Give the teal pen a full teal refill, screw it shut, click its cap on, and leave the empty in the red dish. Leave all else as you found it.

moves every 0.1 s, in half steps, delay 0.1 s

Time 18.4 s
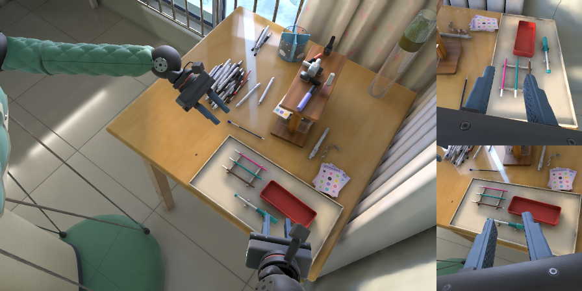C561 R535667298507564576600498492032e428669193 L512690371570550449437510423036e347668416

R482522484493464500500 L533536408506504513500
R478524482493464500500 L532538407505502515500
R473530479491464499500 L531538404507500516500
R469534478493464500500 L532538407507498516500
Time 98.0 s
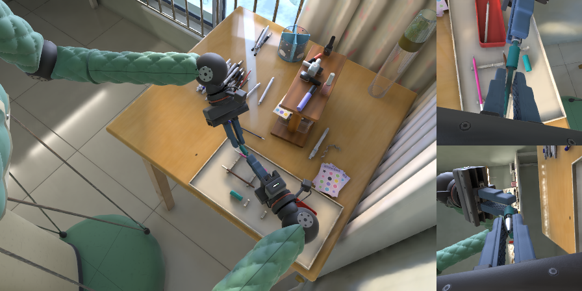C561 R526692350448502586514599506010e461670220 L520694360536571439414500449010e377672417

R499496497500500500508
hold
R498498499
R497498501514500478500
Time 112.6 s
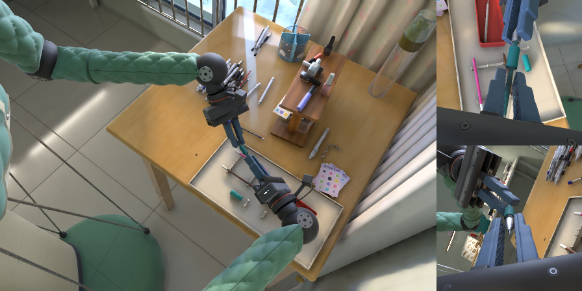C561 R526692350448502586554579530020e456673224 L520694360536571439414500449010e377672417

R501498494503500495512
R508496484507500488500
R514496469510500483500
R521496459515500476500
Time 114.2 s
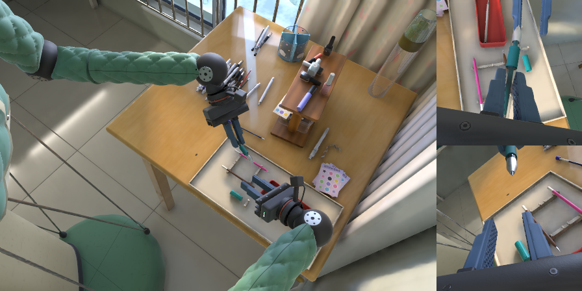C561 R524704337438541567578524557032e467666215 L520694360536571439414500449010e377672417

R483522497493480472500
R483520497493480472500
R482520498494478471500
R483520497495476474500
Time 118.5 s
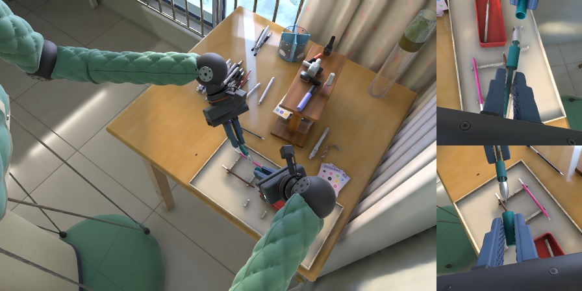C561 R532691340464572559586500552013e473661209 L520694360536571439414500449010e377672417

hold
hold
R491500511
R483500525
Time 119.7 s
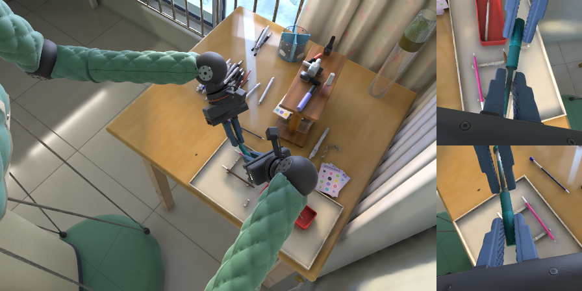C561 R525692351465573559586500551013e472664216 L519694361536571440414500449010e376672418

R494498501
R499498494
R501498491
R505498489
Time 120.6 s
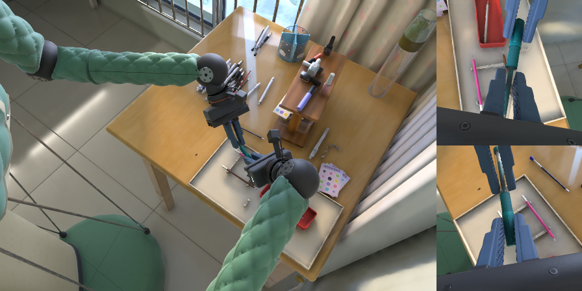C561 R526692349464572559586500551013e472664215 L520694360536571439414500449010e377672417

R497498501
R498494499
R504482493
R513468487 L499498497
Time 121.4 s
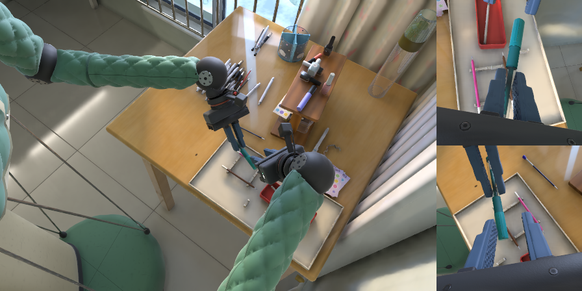C561 R536682347467577555586500552031e483658217 L521696356539571441417500444010e377675410

R597470503481500488500 L526538420501472498500
R585472503483500490500 L526540415503470499500e507526396
R563476501486500492500 L527542414503470499500
R539482501491500492500 L525544417501472498500
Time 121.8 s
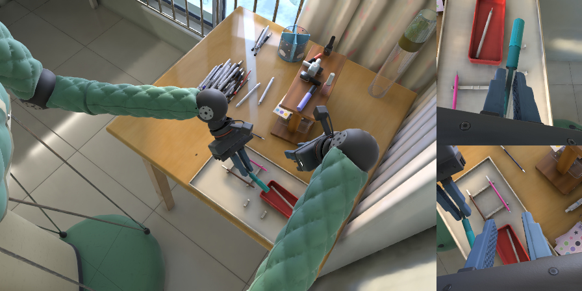C561 R557676348473586544586501551031e498649224 L528705339550571451430500429010e377680388

R516492501 L517548438500478500500
L511550460500486500500
R499498502 L503544483e509502477
L500536496e509500496
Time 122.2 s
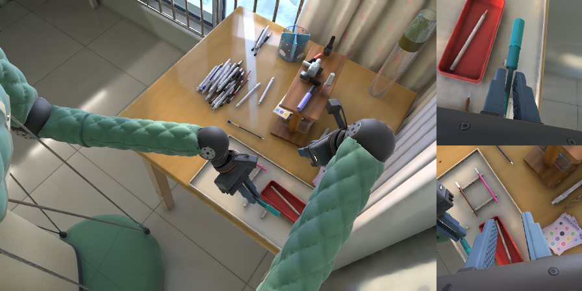C561 R561675348475588541586500552031e499648226 L532718326557571458440500420010e376682373

R498498503 L499520502500498500500e509500501
Le509500501
hold
hold
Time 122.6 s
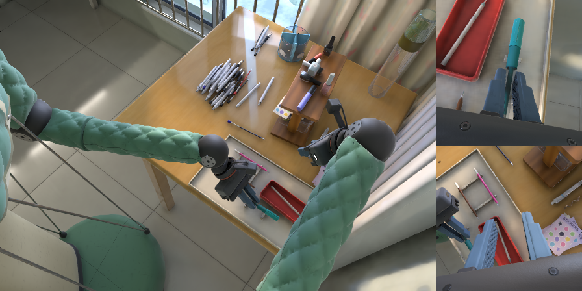C561 R561675348475588541586500552031e499648226 L532721326557571459441500419010e376682373

hold
hold
R497498505
hold
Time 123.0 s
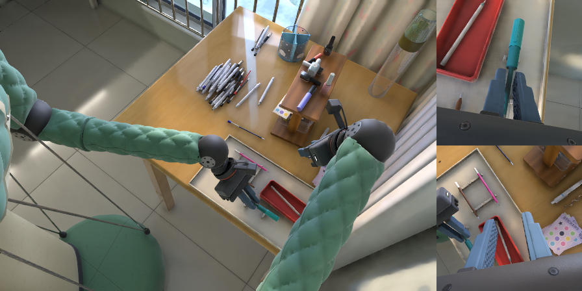C561 R561675348475588541586500552031e499648226 L532720326557571459441500419010e376682373

hold
hold
L497506501
L497516501
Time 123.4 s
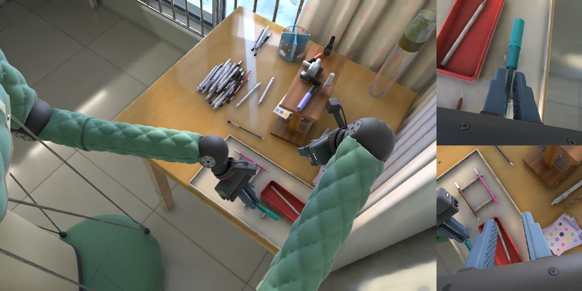C561 R561675348475588541586500552031e499648226 L532721326557571459441500419010e376682373

L498520499
L498518499
L497514501
L496510502500500500516
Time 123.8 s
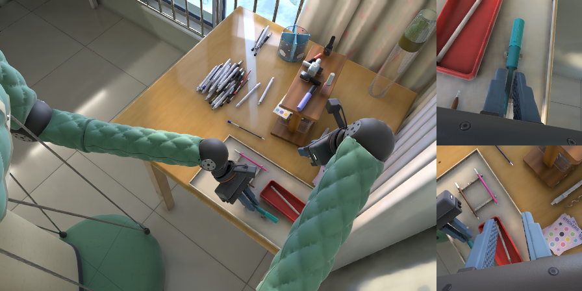C561 R561675348475588541586500552031e499648226 L532725326557571459441500419010e376682372

L497504501
hold
hold
hold
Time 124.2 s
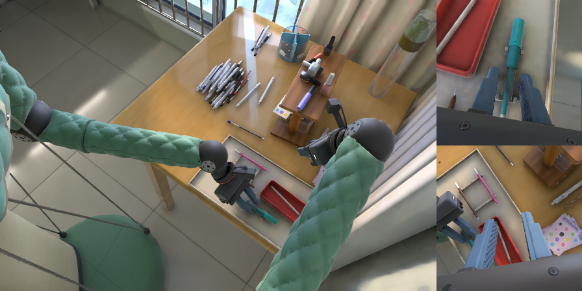C561 R561675348475588541586500552031e499648226 L532727326557571459441500419026e376682372

hold
hold
hold
L498496503
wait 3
L497484501
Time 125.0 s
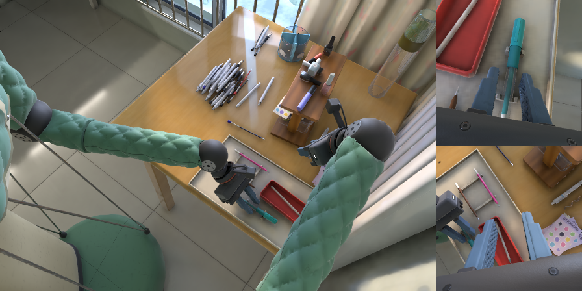C561 R561675348475588541586500552031e499648226 L532727326557571459441500419026e376682372

L496466502
L488448509e500500512
L475434518e489500521
R496496502 L462428528
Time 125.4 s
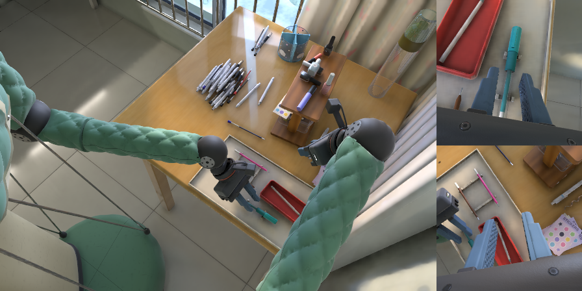C561 R561675348475588541586500552031e499648226 L530718327557571459441500419026e373682374

L449430537498502499533
L446438538
L454444533500500500500e472494530
L465460526e482494526
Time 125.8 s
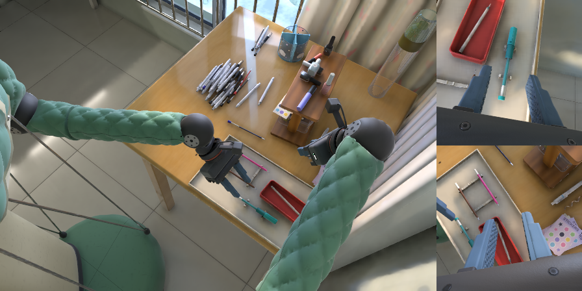C561 R560675348475588541586500552031e499648226 L520704335557571458441500420060e364681380

L477472519
L488486509
hold
hold
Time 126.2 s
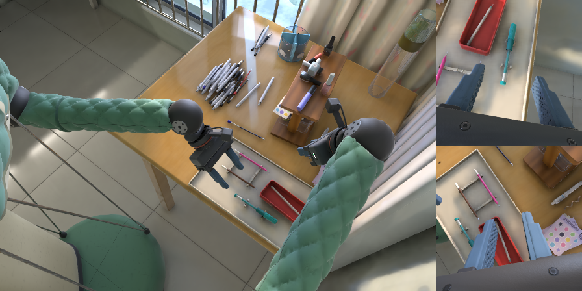C561 R561675348475588541586500552031e499648226 L516699338557571458441500419059e362680383

hold
L497498501
hold
hold
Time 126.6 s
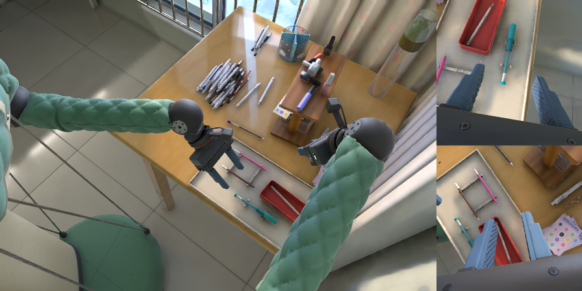C561 R560675348475588541586500552031e499648226 L516699338557571458441500419059e361680383

hold
hold
hold
hold
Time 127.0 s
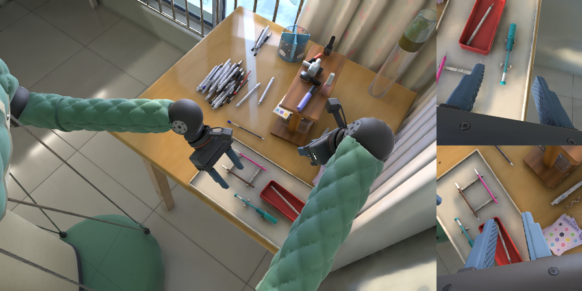C561 R560675348475588541586500552031e499648226 L516699338557571458441500419059e361680383

done
